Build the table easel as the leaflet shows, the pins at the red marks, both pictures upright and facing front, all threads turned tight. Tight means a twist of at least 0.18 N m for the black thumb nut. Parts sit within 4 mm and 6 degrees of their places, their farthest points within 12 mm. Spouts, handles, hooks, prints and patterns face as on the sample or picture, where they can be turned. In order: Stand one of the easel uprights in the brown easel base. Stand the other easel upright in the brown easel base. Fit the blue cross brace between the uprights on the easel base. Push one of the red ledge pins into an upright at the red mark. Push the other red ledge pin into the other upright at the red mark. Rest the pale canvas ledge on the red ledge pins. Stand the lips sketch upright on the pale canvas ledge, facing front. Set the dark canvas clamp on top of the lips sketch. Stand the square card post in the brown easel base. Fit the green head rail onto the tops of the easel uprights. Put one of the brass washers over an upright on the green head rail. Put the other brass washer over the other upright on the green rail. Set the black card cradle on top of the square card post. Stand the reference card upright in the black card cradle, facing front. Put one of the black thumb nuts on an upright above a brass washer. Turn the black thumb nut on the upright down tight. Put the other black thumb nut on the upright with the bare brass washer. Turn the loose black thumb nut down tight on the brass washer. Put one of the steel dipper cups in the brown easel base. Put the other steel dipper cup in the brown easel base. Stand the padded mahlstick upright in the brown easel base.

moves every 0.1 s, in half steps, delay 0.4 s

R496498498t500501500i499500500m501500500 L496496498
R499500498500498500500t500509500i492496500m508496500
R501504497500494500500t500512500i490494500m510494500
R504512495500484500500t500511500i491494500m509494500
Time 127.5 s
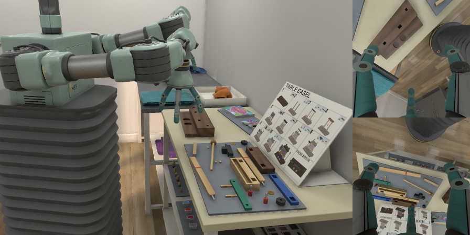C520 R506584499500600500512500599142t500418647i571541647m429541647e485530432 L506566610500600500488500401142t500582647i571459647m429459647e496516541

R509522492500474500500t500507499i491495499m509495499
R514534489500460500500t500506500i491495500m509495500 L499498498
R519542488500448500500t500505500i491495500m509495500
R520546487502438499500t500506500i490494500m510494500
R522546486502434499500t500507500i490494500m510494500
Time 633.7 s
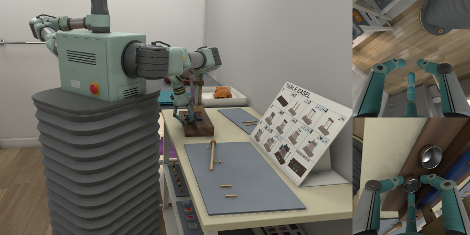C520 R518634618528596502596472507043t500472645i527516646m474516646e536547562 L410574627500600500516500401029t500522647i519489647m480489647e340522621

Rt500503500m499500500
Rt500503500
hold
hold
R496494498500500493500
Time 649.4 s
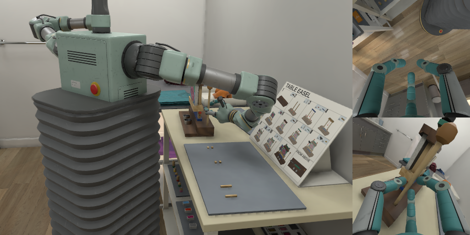C520 R544610590444507582583499556026t500479646i518511647m481510647e573561487 L410574627500600500516500401029t500522647i519489647m480489647e340522621

R503484446
R501490471
hold
hold
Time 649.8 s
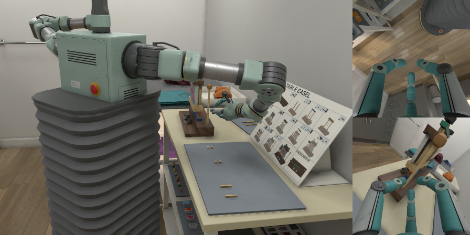C520 R550606576446525580583499556026t500479646i518511647m481510647e574548474 L410574627500600500516500401029t500522647i519489647m480489647e340522621

hold
hold
hold
hold
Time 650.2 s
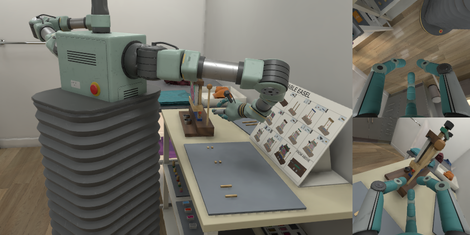C520 R550605569446525580583499556026t500479646i518511647m481510647e573546467 L410574627500600500516500401029t500522647i519489647m480489647e340522621

hold
hold
hold
hold
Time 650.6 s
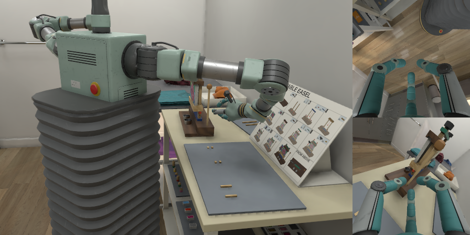C520 R550605569445525580582499557026t500479646i518511647m481510647e573546467 L410574627500600500516500401029t500522647i519489647m480489647e340522621

hold
hold
hold
hold
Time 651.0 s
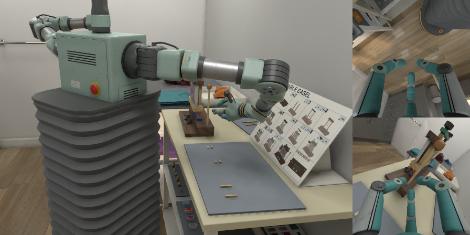C520 R550605569445525580582499557026t500479646i518511647m481510647e573546467 L410574627500600500516500401029t500522647i519489647m480489647e340522621

done
